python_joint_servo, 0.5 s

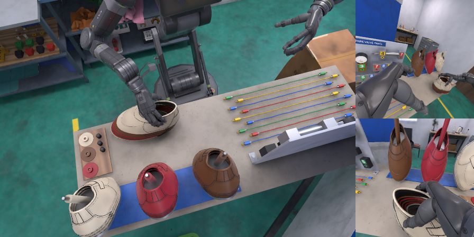R joints -4 46 0 123 46 -62 49, 416 -266 155, 12 50 -86, 97 -24 0, 90, tips 15 -3 125, 21 99 126, 4 105 125, -12 111 119, -28 105 102. L joints 32 81 -26 116 130 -45 17, 391 217 379, -19 -83 -53, -96 26 -7, 96, tips 16 12 123, 21 -102 125, 3 -106 126, -13 -107 122, -27 -102 104. Torso joints 339. Base. Camera 808 -312 993, -37 10 -92, 33 94 -2
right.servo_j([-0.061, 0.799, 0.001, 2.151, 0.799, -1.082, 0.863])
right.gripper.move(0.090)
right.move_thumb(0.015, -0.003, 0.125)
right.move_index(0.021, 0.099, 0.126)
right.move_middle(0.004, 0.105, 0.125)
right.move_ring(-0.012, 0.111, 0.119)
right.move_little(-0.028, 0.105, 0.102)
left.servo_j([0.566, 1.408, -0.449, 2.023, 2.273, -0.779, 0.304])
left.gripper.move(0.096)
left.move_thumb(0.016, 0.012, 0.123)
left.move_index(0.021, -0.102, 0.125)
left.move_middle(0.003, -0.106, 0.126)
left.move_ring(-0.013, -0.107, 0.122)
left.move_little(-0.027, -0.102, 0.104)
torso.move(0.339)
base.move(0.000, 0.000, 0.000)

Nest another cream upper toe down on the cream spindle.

right.servo_j([-0.150, 0.851, 0.203, 2.136, 1.123, -0.986, 0.798])
right.gripper.move(0.071)
right.move_thumb(0.015, 0.017, 0.126)
right.move_index(0.021, 0.089, 0.128)
right.move_middle(0.004, 0.097, 0.126)
right.move_ring(-0.012, 0.110, 0.119)
right.move_little(-0.027, 0.104, 0.103)
left.servo_j([0.565, 1.408, -0.450, 2.023, 2.273, -0.779, 0.302])
left.move_thumb(0.015, 0.012, 0.123)
left.move_index(0.021, -0.105, 0.125)
left.move_ring(-0.013, -0.106, 0.122)
left.move_little(-0.028, -0.104, 0.102)
